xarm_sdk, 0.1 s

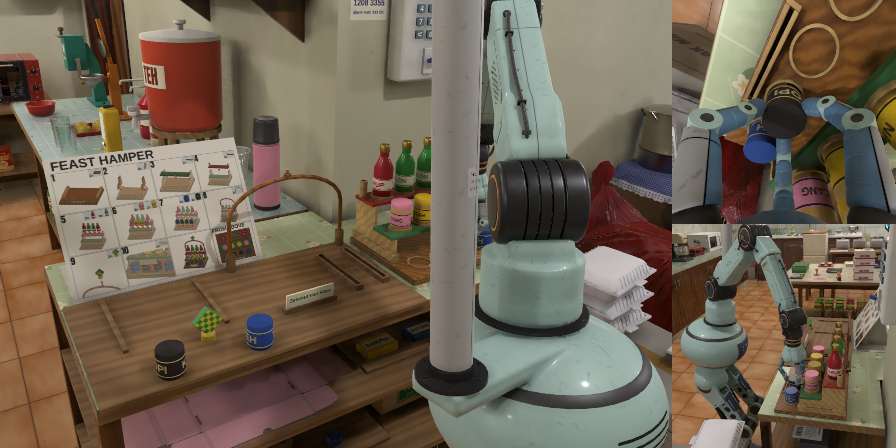R 381 -320 77, 0 0 -100, 100 -3 0, 43, tips 0 -30 147, 26 14 146, -25 14 147. Base. Camera -491 666 634, 75 -52 -40, -56 -83 3
arm.set_servo_cartesian([380.6, -320.3, 76.6, 179.8, 0.2, 88.4])
arm.set_gripper_position(256)
arm.move_thumb(0.0, -29.9, 146.5)
arm.move_index(26.2, 14.4, 146.5)
arm.move_middle(-24.7, 13.9, 146.5)
base.move(0.0, 0.0, 0.0)

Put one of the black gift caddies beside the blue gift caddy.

arm.set_servo_cartesian([380.5, -320.4, 69.1, 179.7, 0.2, 88.4])
arm.set_gripper_position(169)
arm.move_thumb(0.0, -24.8, 144.5)
arm.move_index(20.1, 10.1, 144.4)
arm.move_middle(-19.2, 10.9, 144.5)
base.move(-0.2, 0.2, 0.0)
